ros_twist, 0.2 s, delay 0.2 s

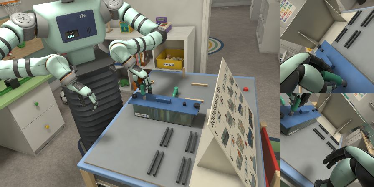R 461 -131 921, -1 0 -100, 87 50 -1, 37, tips 12 14 104, 20 64 105, 5 64 105. L 466 124 903, -3 5 -100, -85 -53 -1, 14, tips 12 -25 104, 19 -52 105, 5 -51 105. Base. Camera 1160 -258 1364, -75 40 -52, 52 84 -11

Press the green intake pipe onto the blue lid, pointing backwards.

right_twist: {linear: {x: 0.000, y: 0.000, z: 0.000}, angular: {x: 0.00, y: 0.00, z: 0.00}}
right_gripper: {position: 0.037}
right_thumb: {thumb_x: 0.000, thumb_y: 0.000, thumb_z: 0.000}
right_index: {index_x: 0.000, index_y: 0.000, index_z: 0.000}
right_middle: {middle_x: 0.000, middle_y: 0.000, middle_z: 0.000}
left_twist: {linear: {x: 0.003, y: -0.001, z: -0.015}, angular: {x: 0.06, y: 0.02, z: -0.06}}
left_gripper: {position: 0.001}
left_thumb: {thumb_x: 0.000, thumb_y: 0.000, thumb_z: 0.000}
left_index: {index_x: 0.000, index_y: 0.000, index_z: 0.000}
left_middle: {middle_x: 0.000, middle_y: 0.000, middle_z: 0.000}
cmd_vel: {linear: {x: 0.000, y: 0.000}, angular: {z: 0.00}}
